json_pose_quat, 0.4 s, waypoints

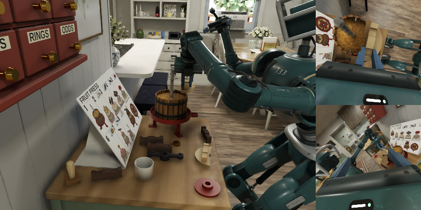R 325 -323 446, 30 95 -7, 86 -30 -41, 110. L 471 4 241, 0 -41 -91, -100 0 0, 19. Base. Camera 520 965 550, 7 -92 -40, -100 -8 2
{"right": {"position": [0.325, -0.323, 0.446], "rotation": [0.509, -0.668, -0.298, -0.454], "gripper": 0.110}, "left": {"position": [0.471, 0.004, 0.241], "rotation": [0.148, 0.691, -0.691, 0.148], "gripper": 0.019}, "base": [0.000, 0.000, 0.000]}

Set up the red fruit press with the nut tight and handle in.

{"left": {"position": [0.483, -0.002, 0.232], "rotation": [0.147, 0.692, -0.691, 0.144], "gripper": 0.000}}
